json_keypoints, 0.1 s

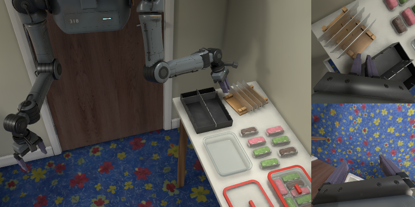R 441 -296 150, 7 11 -99, 73 -68 -2, 94. L 69 626 102, 24 36 -90, 83 -55 0, 16. Base. Camera 1463 115 1429, -71 7 -70, 11 99 -1
{"right": {"points": [432.1, -309.2, 269.2, 399.2, -256.8, 151.6, 482.5, -334.6, 148.9]}, "left": {"points": [39.7, 583.6, 210.3, 83.5, 616.5, 102.0, 53.6, 636.5, 102.0]}, "base": [0.0, 0.0, 0.000]}

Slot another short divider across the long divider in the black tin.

{"left": {"points": [39.1, 609.4, 208.5, 87.6, 635.5, 100.4, 61.1, 659.9, 100.4]}}
